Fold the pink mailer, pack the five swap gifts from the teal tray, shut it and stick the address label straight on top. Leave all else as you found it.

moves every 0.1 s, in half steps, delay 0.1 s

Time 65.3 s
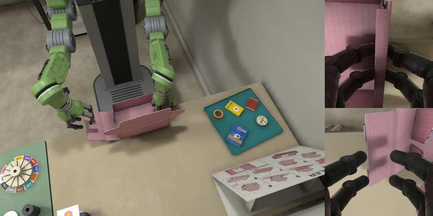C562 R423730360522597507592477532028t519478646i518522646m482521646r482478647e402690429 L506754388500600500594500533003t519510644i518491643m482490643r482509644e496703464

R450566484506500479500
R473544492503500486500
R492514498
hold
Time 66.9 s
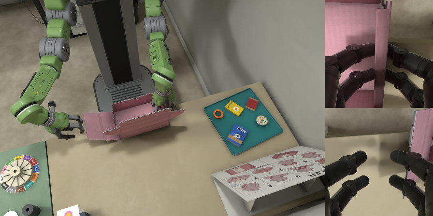C562 R417743357537592513587460531026t519478646i518520646m482520646r482478647e396697426 L506754388500600500594500533003t519510643i518491643m482491643r482510644e496703464

R559474522i500506502m500506502
R558470524i500507502m500507502
R557468522i500506502m500506502
R555472522500500500500
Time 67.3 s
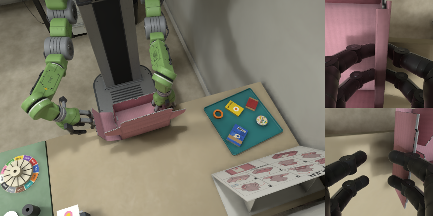C562 R427738360540591514585458530027t519478646i518521646m482520646r482478647e399696428 L506754388500600500594500533003t519510644i518491643m482491643r482510644e496703464

R557476522m500503501
R561482523
R561486523i500499500m500499500
R561496523i500498499
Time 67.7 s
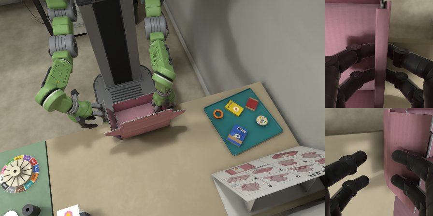C562 R440733365540591514586458530030t519478646i518524647m482524647r482478647e403696430 L506754388500600500594500533003t519510643i518491643m482491643r482510644e496703464

R559508522
R551524519m500499499
R542538515500500500500
R527542510499500506500
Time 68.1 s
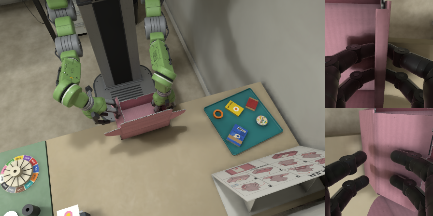C562 R452734369540591514586458530028t519478646i518522646m482522647r482478647e407700432 L506754388500600500594500533003t519510643i518491643m482491643r482510644e496703464

R511542506495500515500
R503536505491500525500
R503530505489500532500
R504528503489500534500m500499501
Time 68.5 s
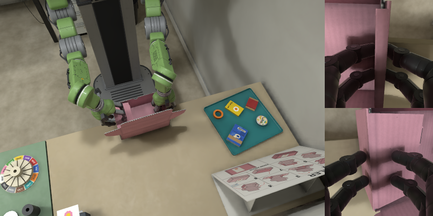C562 R456743371528596510590471532029t519478646i518523646m482523646r482478647e411703434 L506754388500600500594500533003t519510643i518491643m482491643r482510644e496703464

R505532503487500534500i500499501
R504542503489500532500i500498501
R502544502490500527500m500498500
R498530502495500515500
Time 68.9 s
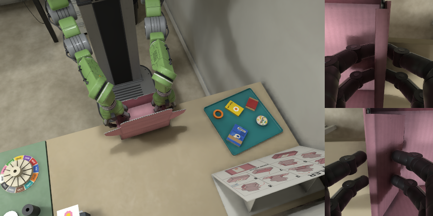C562 R456751371504600502594495533029t519478646i518523647m482523647r482478647e416704436 L506754388500600500594500533003t519510643i518491643m482491643r482510644e496703464

hold
Ri500497499m500498499
hold
Rt500502500r500503500
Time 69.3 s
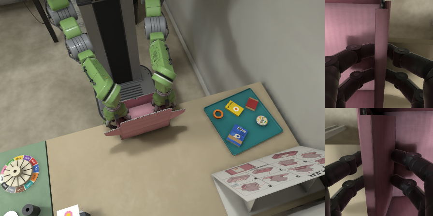C562 R456753371500600500594500533028t519478646i518522647m482522647r482478647e417704436 L506754388500600500594500533003t519510643i518491643m482491643r482510644e496703464

Rt500504500m500499500r500505500
R496500499i500499499r500505500
R494500499t500504501r500501500
R494500499t500504498i500490497m500491497r500508497
R494498499t500513494i500476491m500477491r500521491
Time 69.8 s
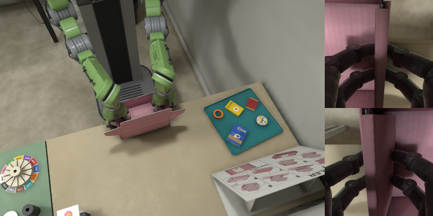C562 R456753371500600500594500533025t519482647i518523647m482523647r482482647e416704436 L506754388500600500594500533003t519510643i518491643m482491643r482510644e496703464

R494498499t500521489i500465483m500465483r500532483
R494498499t500521489i500464481m500465482r500533482
R494498501i500468483m500470484 Lt500481490m500524487r500472484
Rt500514493i500479489m500480490r500526485
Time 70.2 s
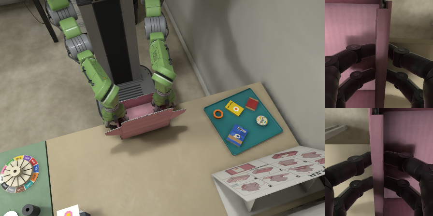C562 R454754370500600500594500533003t519490643i518509642m482509642r482490643e416704436 L506754388500600500594500533003t519510643i518491643m482491643r482510644e496703464

R500500502
R500504500
R500510500m500479489
R500512502
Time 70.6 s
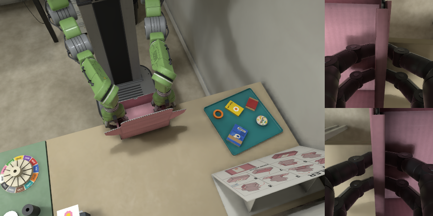C562 R454754370500600500594500533003t519490643i518510643m482510643r482490643e416704436 L506754388500600500594500533003t519510644i518491643m482491643r482510644e496703464

R500512502
R500514502 L500506502
hold
hold
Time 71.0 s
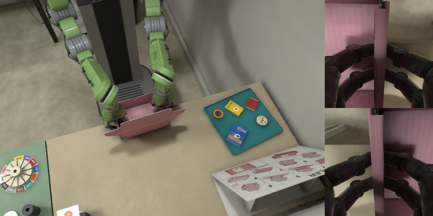C562 R454755370500600500594500533003t519490643i518510642m482510643r482491643e416705436 L506754388500600500594500533003t519510644i518491643m482491643r482510644e496703464

R499508504 L500504502
R500504500 L500502498
R497502483 L498500479
R495502464500502500500 L496500460500502500500
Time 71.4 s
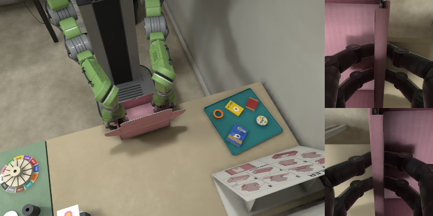C562 R454754368500600500594500533003t519490643i518510643m482510643r482490643e416704434 L506754387500600500594500533003t519510644i518491643m482491643r482510644e496702462

R493504454 L494502450500504500500
R493504454500502500500 L495500448
R493504456500502500500 L495500448500502500500
R494504458500504500500 L496500452498504500500
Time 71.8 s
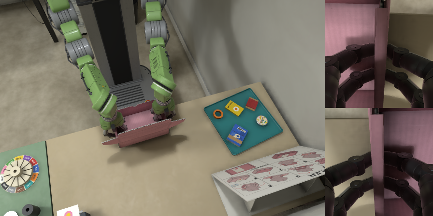C562 R453754359500600500595500531003t519490643i518510643m482510643r482490643e418702428 L505754377500600501595500531003t519510644i518491643m482491643r482510644e497700454

R495502474 L496500471
R497502493
hold
hold
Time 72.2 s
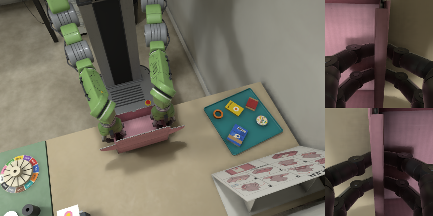C562 R453754354500600500596500530003t519490643i518510643m482510643r482491643e419700424 L505754371500600500595500530003t519510644i518491643m482491643r482510644e497697448

B502503500
B509511500
B519522499
B528532499
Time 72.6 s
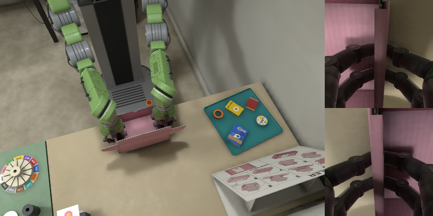C562 R456754353501600500596499529003t519490643i518510643m482510643r482491643e424700421 L509754370501600500595499530003t519510644i518491643m482491644r482510644e502698446

B535540499
B538544499
B538543499
Rm500480490r500527484 B535540499
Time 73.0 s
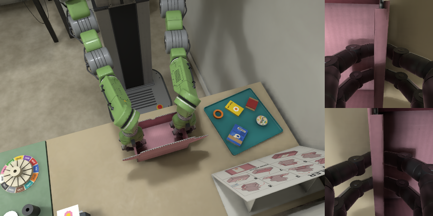C562 R480754342500600500596500529003t519490643i518510643m482510643r482491643e446700412 L532754359500600500596500530003t519510644i518491643m482491644r482510644e524697436

L493500505500500500500 B528533499
B520523499
B511512500
hold
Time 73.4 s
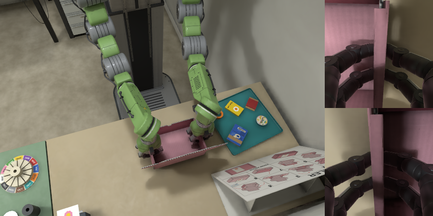C562 R493754337500600500596500529003t519490643i518510643m482510643r482491643e458700407 L545754353499600500596501529003t519510644i518491643m482491644r482510644e537698430

L493500503
hold
hold
hold
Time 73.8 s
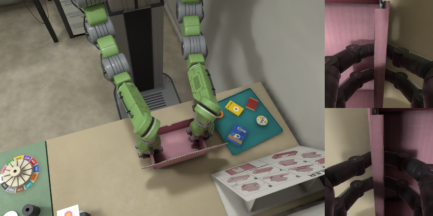C562 R491754337500600500596500529003t519490643i518510643m482510643r482491643e458700406 L544754354500600500596500529003t519510644i518491643m482491644r482510644e537698431

hold
hold
hold
R500498502t500510495i500485493m500486493r500520489 L500498502t500486493i500517492m500518492r500480490
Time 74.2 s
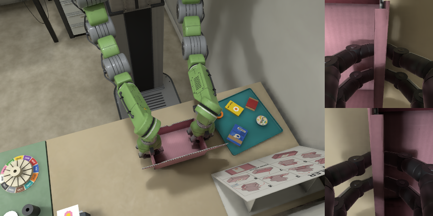C562 R492754337500600500596500529003t519490643i518510643m482510643r482491643e458700406 L544754353500600500596500529003t519510644i518491643m482491644r482510644e537698430

Rt500503499i500495499m500495499r500506498 Lt500496498i500505498m500506498r500494498
Rt500499500i500501500m500501500r500499500 Lt500501500i500499500m500499500r500501500
Rt500499500i500501500m500501500r500499500 Lt500501500i500499500r500501500
Rt500498500i500502500m500502500r500499500 Lt500502500i500499500m500499500r500501500
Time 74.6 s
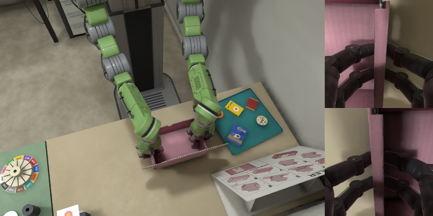C562 R492754337500600500596500529007t519489643i518511643m482511643r482489644e459700406 L544754353500600500596500529006t519512644i518489644m482489644r482511644e537698430

Rt500498500i500502500m500502500r500499500 Lt500502500i500498500m500498500r500502500
Rt500492501i500507501m500508501r500491501 Lt500507500i500493500m500492500r500507500
Rt500488502i500514502m500514502r500484502 Lt500513501i500484501m500484501r500516501
Rt500488502r500486502 Lt500512502i500486502m500486502r500514502
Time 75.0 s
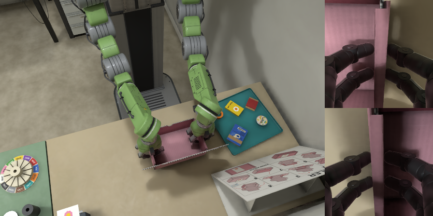C562 R492754337500600501596500529016t519483644i518516644m482516644r482484644e459700406 L544754353500600500596500529015t519516644i518485644m482484644r482516644e537698430

Rt500492502i500509502m500509502 Lt500508502
Lt500504501
Rt500498501i500502501
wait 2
Ri500501500
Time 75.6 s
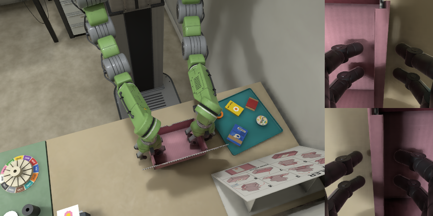C562 R492754337500600500596500529039t519472647i518527646m482527646r482473646e458700406 L544754353500600500596500529039t519528646i518473646m482473646r482528646e537698430

hold
R498492502 L500492502
R498468502 L502468502
R498442502 L504442503
R496428499 L505430503
R490434498 L511434506
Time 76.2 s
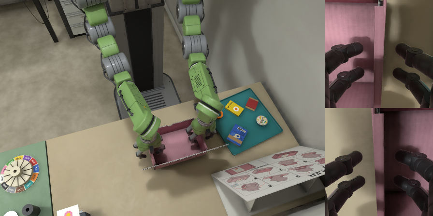C562 R491746337500600500596500529039t519472647i518528646m482527646r482473646e459696406 L545746353500600499596500529039t519528646i518473646m482473646r482528646e537694430

R473452494 L527452509
R461474490 L538476512
R473498494 L527500509
R492514498 L509514504
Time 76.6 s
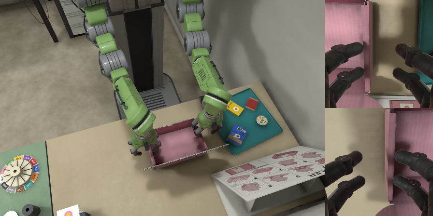C562 R487738335500600500596500529040t519472647i518528646m482527646r482473646e457693405 L550738355500600499596500529039t519528646i518473646m482473646r482528646e539691430

R500520502 L500518502
R500516502m500501501 L500514502
R500516502m500502501 L500514502i500499501
R500518502i500502502 L500514502m500498501
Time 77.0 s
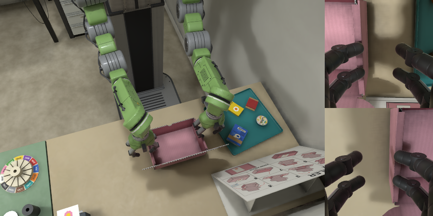C562 R486739335501600500596499529038t519472647i518527645m482526646r482473646e456694404 L551739355500600499596501529038t519528646i518473645m482473646r482528646e539692430

Rm500503502 L500514502502500498500i500498502
Ri500503502m500504502
Li500497502m500497502
Ri500504502m500505502 Li500497502
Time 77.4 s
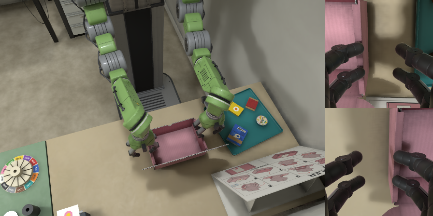C562 R486739335502600500596498529038t519472647i518526645m482526646r482473646e456694404 L551739355499600499596501529038t519528646i518473646m482473646r482528646e540692430

R496510501 L504510503502502498500t500504500i500493502m500493502r500504500
R491484502499500504500i500505503m500506502 L517492507502510498500t500510500i500485502m500485501r500510500
R477460502 L536476511500522498500t500514500i500478501m500478500r500515500
R445446499i500501500m500501500 L572482519500544498500t500517500i500478499m500476499r500518500
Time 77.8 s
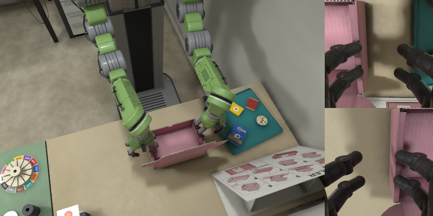C562 R485738335501600500596499529041t519472647i518529647m482529647r482473646e456694404 L552739356499600500596501526048t519532646i518468647m482468647r482531646e540691430

R413450499i500498499m500498499 L600498528500562498500i500489499m500488499
R398460498m500497499 L614512533500568498500i500497499m500497499
R405468495i500498499 L616514530498570498500
R444484497 L617516528500570500500m500502500
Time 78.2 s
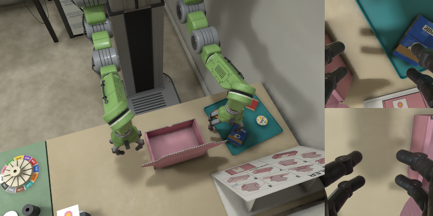C562 R469728334501600499596500529041t519472647i518529647m482529647r482473646e449689406 L572738360500600500599500486082t519548646i518450647m482449646r482548646e548688433

L607516526500564500500i500501500e547480501
R500500500 L564510517498538498500
L521502506498514498500
hold
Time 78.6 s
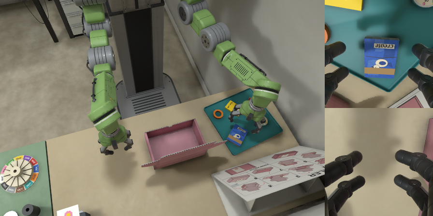C562 R462726333500600500596500529040t519472647i518528647m482528647r482473646e447686405 L593741365499600500584501446081t519548646i518451647m482451646r482549646e557685433

hold
hold
hold
R500498502
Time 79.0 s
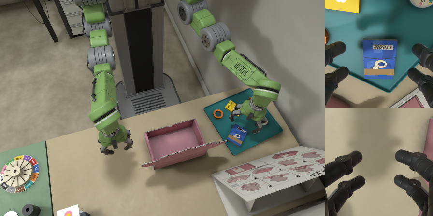C562 R462726333500600500596500529040t519472647i518528647m482528647r482473646e447687405 L593741365500600500584500445081t519548646i518451647m482451646r482549646e557685433

R497498504
hold
L497498504
hold
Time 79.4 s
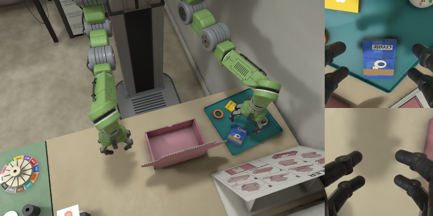C562 R462726333500600500596500529040t519472647i518528647m482528647r482473646e447686406 L593741365500600500584500445081t519548646i518451647m482451646r482549646e556685434

hold
L494512491
L483536472
L477548465
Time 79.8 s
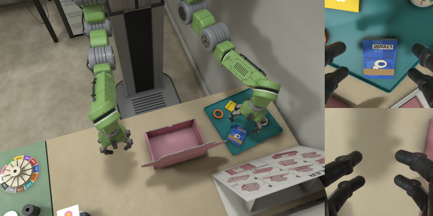C562 R461726333500600500596500529040t519472647i518528647m482528647r482473646e447687406 L592742364500600500584500445081t519548646i518451647m482451646r482549646e556685433

L480550469
L486546481
L493542494
L498528502
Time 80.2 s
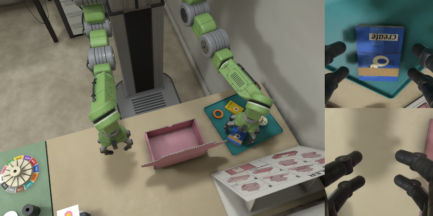C562 R462727333500600500596500529040t519472647i518528647m482528647r482473646e447687406 L588753358500600501584501445081t519548646i518451647m482451646r482549646e556688428

hold
L500500502
hold
Lm500501500r500499500
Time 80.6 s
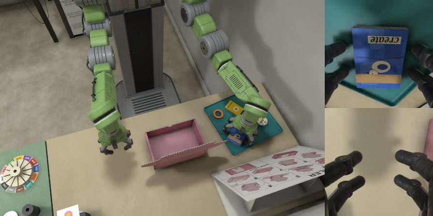C562 R461726333500600500596500529040t519472647i518528647m482528647r482473646e447687406 L588757358500600500584500445081t519548646i518451647m482451646r482549646e556690428

Lt500494500i500506500m500507500r500493500
Lt500489500i500511500m500512500r500488500
Lt500489500i500512500m500512500r500488500
Lt500490500i500512500m500512500r500488500
Lt500496500i500505500m500501500r500495500
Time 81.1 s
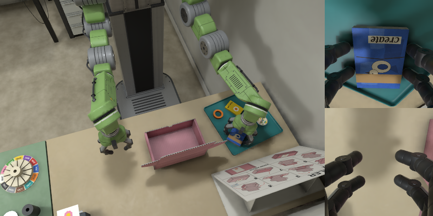C562 R461726333500600500596500529040t519472647i518528647m482528647r482473646e447687406 L588757358500600500584500445062t519538646i518460647m482461646r482538646e556690428

Lt500499500i500501500m500502500r500498500
Lt500495499i500508499m500509499r500492499
Lt500490499i500515498m500517498r500485498
Lt500488498i500519497m500520497r500482497
hold
L500486502i500517497
L500466502
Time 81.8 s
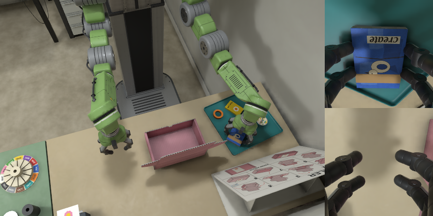C562 R461726333500600500596500529040t519472647i518528647m482528647r482473646e447687406 L588757358500600500584500445058t519537647i518462647m482463647r482537647e556690428

L485442503500490500500m500518497r500482497
L460430506500474500500
L431428509500454500500
L406436512500438500500
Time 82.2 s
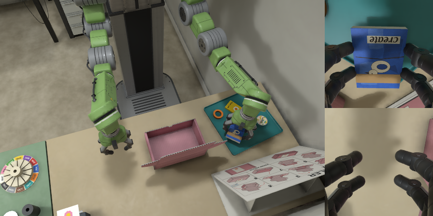C562 R462726333500600500596500529040t519472647i518528647m482528647r482473646e447686406 L583745358500600499590500457058t519537647i518462647m482463647r482537647e554688430

L391448506502434500500
L386458499502440500500
L385470485502452502500
Re500502498 L384484470502464502500e458490475
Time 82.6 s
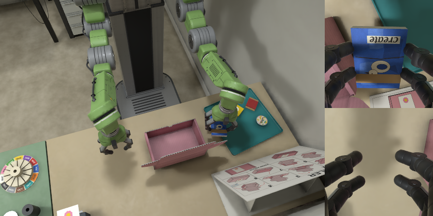C562 R461726333500600500596500529040t519472647i518528647m482528647r482473646e447686406 L560734358501600499600499500058t519537647i518462647m482463647r482537647e544688433

L383494462502474502500
L386498461500480500500
L387502461500480500500
L389506461500480502500
